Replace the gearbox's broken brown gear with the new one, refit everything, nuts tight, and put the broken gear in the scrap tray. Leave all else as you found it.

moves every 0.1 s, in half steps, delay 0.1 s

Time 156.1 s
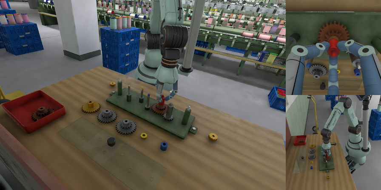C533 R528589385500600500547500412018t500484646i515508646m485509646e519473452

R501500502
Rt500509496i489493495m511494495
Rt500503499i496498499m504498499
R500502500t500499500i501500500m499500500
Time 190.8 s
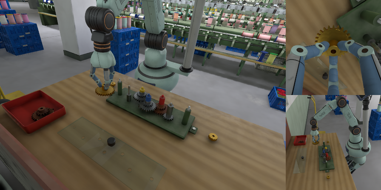C533 R470579391500600500600500493019t500483646i515509647m485509646e505471460

R579464527500502500500
R575476525500502500500
R560494520500502497500
R542512514
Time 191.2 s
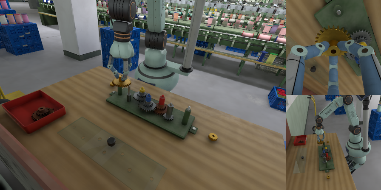C533 R487572397499600500600501492019t500483646i515509647m485509646e511467469

R524518509
R510516502
R503508500
R500502500
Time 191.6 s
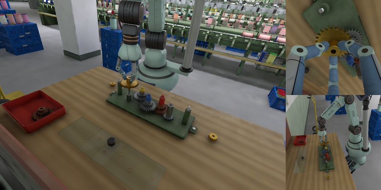C533 R491576399500600500600500491019t500483646i515509647m485509646e511467469

hold
hold
R500498500500504500500
R498502501
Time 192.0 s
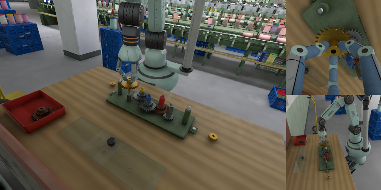C533 R491577399500600500600500491019t500483646i515509647m485509646e511467469

R498510501500502500500
R500518500
R500526500
R500534500
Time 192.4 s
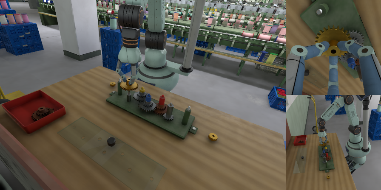C533 R491580399500600500599500489019t500483646i515509647m485509646e511468466

R500536500
R500534500
R500524500
R500516500
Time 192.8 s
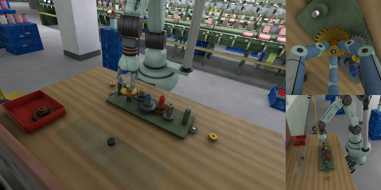C533 R491588399500600500599500489019t500483646i515509647m485509646e509469462

R500508500
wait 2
R500504500t500519489i475485483m524486484
Rt500507497i491494496m509495496
R500504500t500499500i501500500m499500500
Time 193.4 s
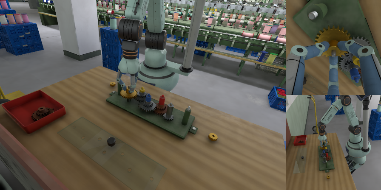C533 R491589399500600500599500489021t500482646i516509647m484510646e509470461

R500502500t500497500i502502500m497501500
R498486501t500495500i504502500m496502500
R500464500500502500500t500487500i511506499m489506500
R499450493500510500500t500489500
R497446481500522500500t500493500i507504500m493504500
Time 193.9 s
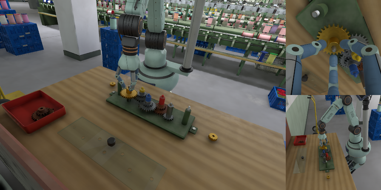C533 R491583398500600500599500486041t500471646i524514646m476514647e510468465

R493450453500536500500m498501500
R489458427500548500500
R488468413500558500500i499500500
R488474407500568500500i499500500
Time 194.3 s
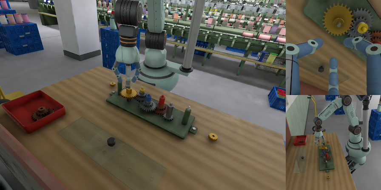C533 R489573384500600500588500453046t500469646i527515647m474515647e509471459

R487482406500574500500
R485490404498576501500
R487500403498580501500
R488510404498582501500
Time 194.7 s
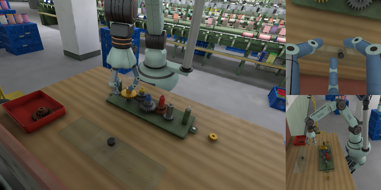C533 R486571363500600501547501412045t500469646i526515647m474515647e506481442

R488524407497580500500
R486536411497578500500
R487554421498576501500
R491570431498572501500
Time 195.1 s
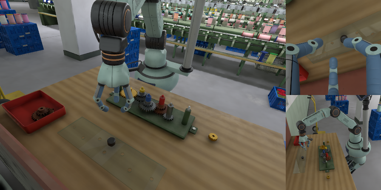C533 R483578344500600501490501401045t500469646i526515647m474515647e503497426

R492578448497560500500
R494576468497548500500
R496566483498536501500
R498554491498526501500
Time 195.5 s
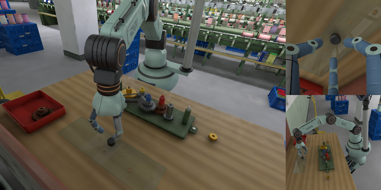C533 R482594336500600501453501412045t500469646i526515647m474515647e501511417

R499538496497514500500
R500524500497506500500
R500512500
hold
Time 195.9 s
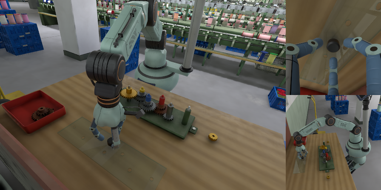C533 R482600335500600500447500415045t500469646i526515647m474515647e501513416

hold
hold
R501508502t500505500i496497500m504498500
R501516502
R500522500i496497500m504498500
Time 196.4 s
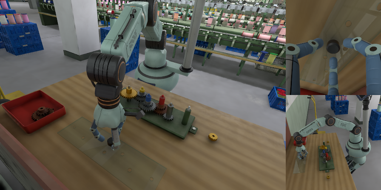C533 R482602335500600500447500415039t500473646i524514647m476514647e501513416

R500522500t500505500i495497500m504497500
R500516500i495498500m504497500
R500510500t500504500i495498500m504497500
Rt500505500i495497500m504498500
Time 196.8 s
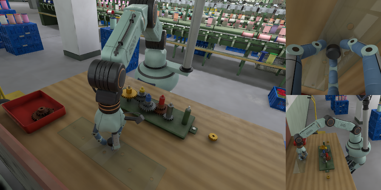C533 R482605335500600500447500415029t500478646i519511647m480511647e501514415

Ri496497500m504498500
Rt500502500i496497500m504498500
Rt500504498i494497497m506497497
Rt500513494i483490491m516491491
Rt500521489i474485482m526485483
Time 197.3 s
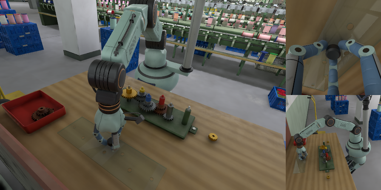C533 R482605335500600499447500415024t500480647i517510647m483510647e501514415

Rt500523487i472484480m527484481
Rt500522488
R500498500
R500488500i474484481
R504472505
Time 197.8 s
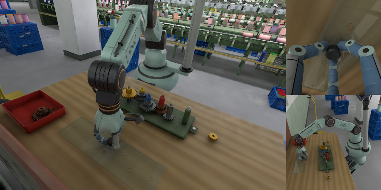C533 R482606335500600500447500415021t500481646i515509646m484509646e501514415

R515454524
R528444544
R540438564
R546440574
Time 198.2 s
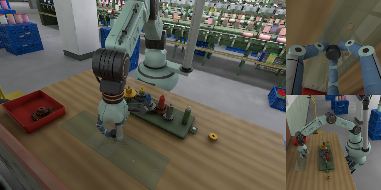C533 R486596342500600499447500415021t500481646i515509646m484509646e504500423

R550442579
R550446581
R551450583
R553452582
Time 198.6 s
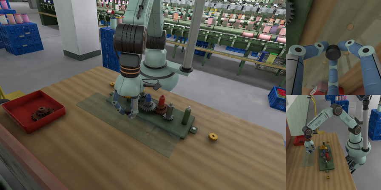C533 R497584359500600499447499415021t500481646i515509646m484509646e509482440

R554456583
R554460586
R552468584
R550478579
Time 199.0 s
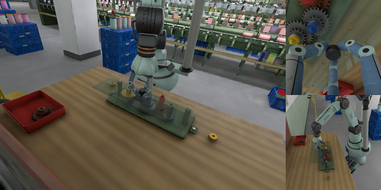C533 R509576378500600499447499415021t500481646i515509646m484509646e514471457

R542492567
R531504550
R519514531
R509516513
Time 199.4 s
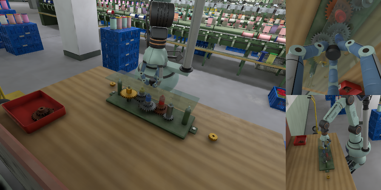C533 R517575391500600499447499415021t500481646i515509646m484509646e515467466

R503510503
hold
R500498500
hold
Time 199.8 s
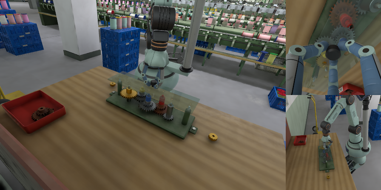C533 R518577392500600500447500415021t500481646i515509646m484509646e516467465

R500500500
R501502502
R501506502
R500508500
R500508500
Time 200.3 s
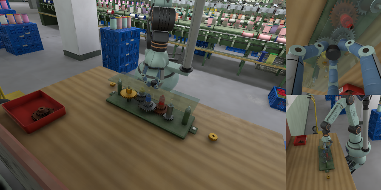C533 R518578392500600500447500415021t500481646i515509646m484509646e516468464

R500508500
R500508500
R500508500
R500506500
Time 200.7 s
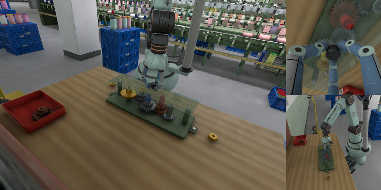C533 R518581392500600500447500415021t500481646i515509646m484509646e516468463

R500506500
R500508500
R500508500
R500508500
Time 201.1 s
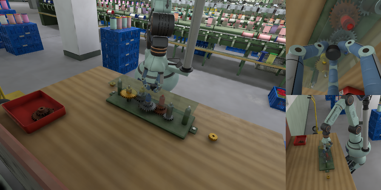C533 R518583392500600500447500415021t500481646i515509646m484509646e515469462

R500506500
R501506502
hold
hold
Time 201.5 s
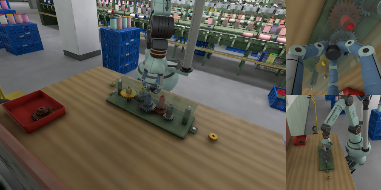C533 R518584392500600500447500415021t500481646i515509646m484509646e515469461

R500498500
Ri474484482m526483482
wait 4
R500502500t500511495i486491492m514491492
Rt500501500i499500500m501500500
Rt500498500i502501500m498501500
R500500500t500496500i503502500m497502500
R498482501t500489500i510506500m491505500
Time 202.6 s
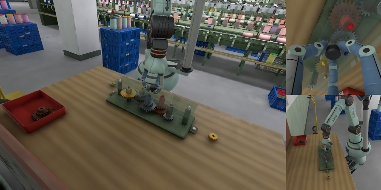C533 R518584392500600500447500415025t500479646i517510646m482510646e515469461

R500460500t500485500i514508500m487507500
R502444499500496500500t500490500i511506500m490506500
R509442495500488500500t500496500i505503500m495503500
R531454478500478500500
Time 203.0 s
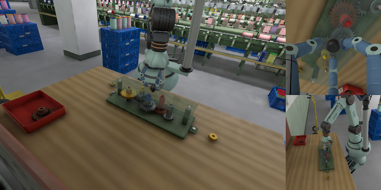C533 R518575392500600500449500414051t500466646i529517646m471516646e516467467

R557470459501466502500
R573484444501454502500
R584494438500444500500
R586502438500436497500
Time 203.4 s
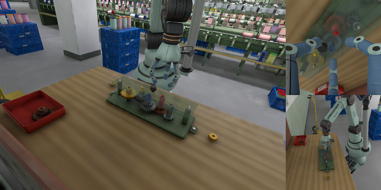C533 R531569382499600500476500403051t500466646i529517646m471517646e520470458

R586508438500430497500
R586516438500428500500
R585522439500428500500
R583530441499426498500
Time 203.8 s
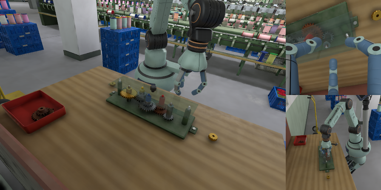C533 R550571369499600501529501404051t500466646i529517646m471517646e528478444

R581538440499426498500
R576548444499430498500
R569560451499436498500
R560570459499442498500
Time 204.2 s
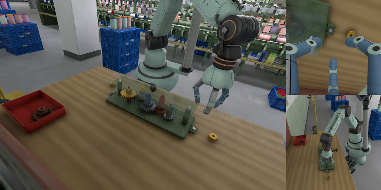C533 R568580356499600501574501433051t500466646i529517646m471517646e538490430

R546576468499452498500
R527570479499464498500
R514560488499476498500
R505542496499486498500
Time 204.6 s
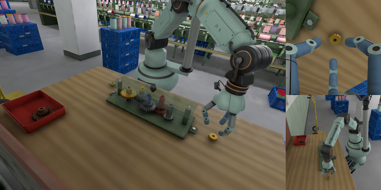C533 R576596350500600501592500461051t500466646i529517646m471517646e544501422

R502528499
R500514500500498500500
hold
hold
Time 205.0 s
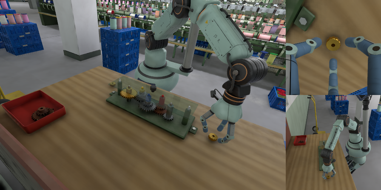C533 R577601350500600501594500466051t500466646i529517646m471517646e544502421

R500506500t500504500i497498500m503498500
R501516502
R500522503t500504500i497498500m504498500
R498522501t500504500i497498500m503498500
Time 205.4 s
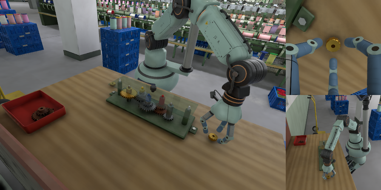C533 R577603350500600500594500466046t500470646i527515646m473515646e544503421

R500516500t500504500i497498500m503498500
R500510500t500504500i497498500m503498500
R500504500t500504500i497498500m503498500
Rt500504501i497498501m503498501
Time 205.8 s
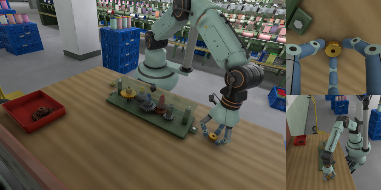C533 R577606350500600500594500466037t500474646i523513646m477513646e545504420

R500500500t500504501i497498501m503499501
Rt500505500i496498500m504498500
Rt500499500i495497500m505498500
Ri495497500m501500500
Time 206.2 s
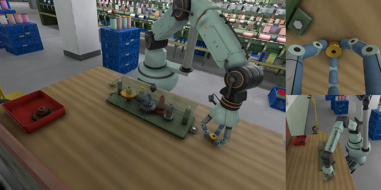C533 R577606350500600500594500466030t500479647i520512647m479512647e545504420

Rt500505498i495497498m505497498
Rt500512496i488494494m512493494
R500498500t500513495i488494493m514492493
R500488500500498500500t500513495i487492492m515491492
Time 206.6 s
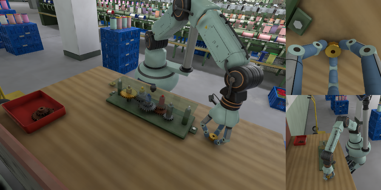C533 R577606350500600500594500466027t500479647i517511646m480511647e545504420

R500474500500492500500
R496452501500468500500i488492493
R490434506500440500500i488492494
R479432513500418500500t500514494i486491492m517491491
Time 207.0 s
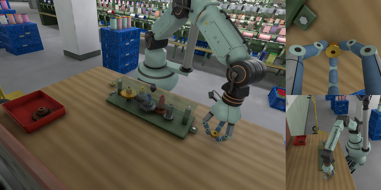C533 R576599350500600500598500482026t500480647i517510646m481511646e543500423

R470436518500404500500t500515493i484490491m519490490
R467444520500402500500t500517492i482488490m521489489
R463452522500402500500
R460458524501402502500
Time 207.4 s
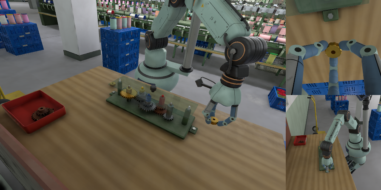C533 R570585354500600500586500551026t500480646i517510646m481512646e538490430

R457460527501400502500i482489490
R451462529501402502500
R445468532500404500500
R448484532500420500500
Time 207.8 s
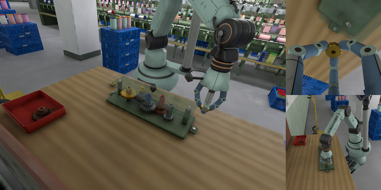C533 R560577360500600500529500596026t500480646i518510646m482512646e531482438

R457500527501442502500
R473512515501466502500
R488516505500486500500
R496512501500496500500
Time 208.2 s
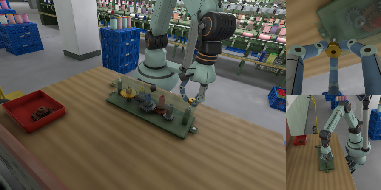C533 R552577365500600500492500600026t500480646i518510646m482512646e528480441

hold
hold
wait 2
R502502499
R502506499
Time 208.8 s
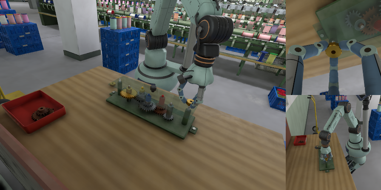C533 R551579365500600500491500600026t500480646i518510646m482512646e528480441

R500508500
R500510500
R500510500
R500510500
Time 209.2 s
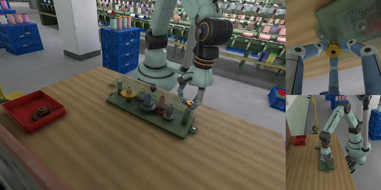C533 R552581365500600500491500600026t500480646i518510646m482512646e528481440

R500510500i481490490
hold
hold
R500502500500526500500t500519491i478488488m523486486
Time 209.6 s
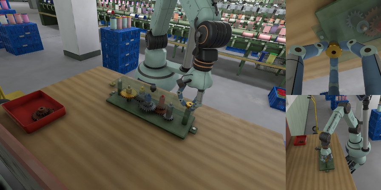C533 R552582365500600499491501600025t500481646i517511646m482512646e528481439

R500502500500556500500t500520489i476486485m525485484
R500502500500582500500t500521489i475486485m526484483
R500502500500598500500
R500502500500604500500
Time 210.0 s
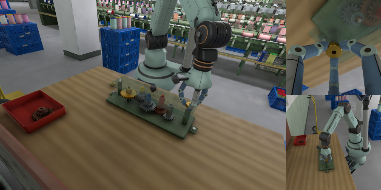C533 R551582365500600499538501593025t500481646i518511646m482513646e528481439

R500502500500604500500
R502502499500606500500
R502502499500606500500
R502502499500606500500
